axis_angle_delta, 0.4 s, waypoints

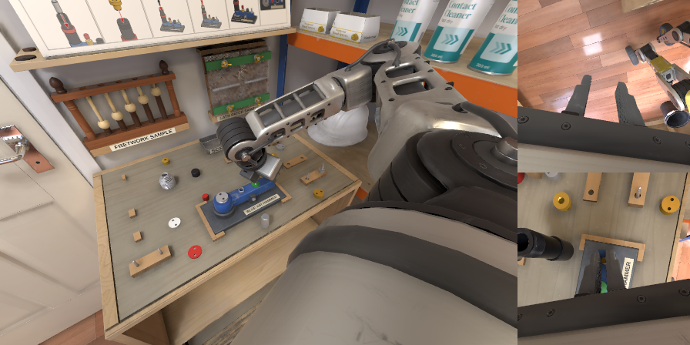R 333 -374 85, 6 -53 -85, -99 -11 -1, 8. L 310 309 239, 0 0 -100, -71 -70 0, 35. Base. Head -49 44. Camera 94 -62 470, 47 -54 -69, -75 -66 0

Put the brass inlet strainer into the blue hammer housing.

right position: 0.0 0.0 -0.4; gripper: 0.6
left position: 0.0 0.0 0.0
base: 0.0 0.0 0.0
